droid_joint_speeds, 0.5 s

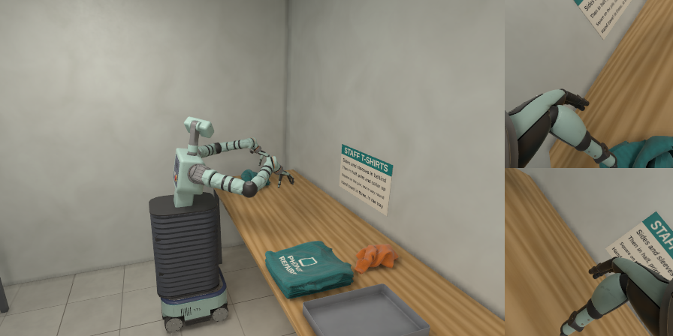R joints 70 61 -40 100 83 -87 64, 619 -218 182, 8 1 -100, 98 19 8, 81, tips 13 -11 103, 18 89 104, 4 89 106. L joints 74 63 -46 89 90 -74 42, 651 241 182, 9 -4 -100, -94 33 -9, 81, tips 13 11 103, 18 -89 104, 4 -90 105. Torso joints 194. Base. Camera -184 -2103 960, 28 91 -31, 95 -30 -1

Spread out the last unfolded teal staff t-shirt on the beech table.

[0.00, 0.00, 0.00, 0.00, 0.00, 0.00, 0.00, 0.00, 0.000, 0.000, 0.000, 0.000, 0.000, 0.000, 0.000, 0.000, 0.000, 0.00, 0.00, 0.00, 0.00, 0.00, 0.00, 0.00, 0.00, 0.000, 0.000, 0.000, 0.000, 0.000, 0.000, 0.000, 0.000, 0.000, 0.000, 0.012, 0.054, -0.005]
